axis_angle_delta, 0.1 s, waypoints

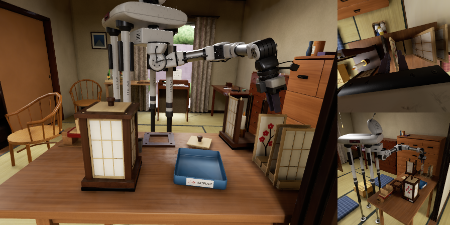R 847 188 227, 21 27 -94, 86 -50 4, 20. Base. Camera 1209 -497 386, -83 49 -27, 50 86 3

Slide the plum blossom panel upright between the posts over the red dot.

position: -0.1 -0.2 -3.8; rotation: -0.10 -0.17 0.98 0.8
base: 0.0 0.0 0.0
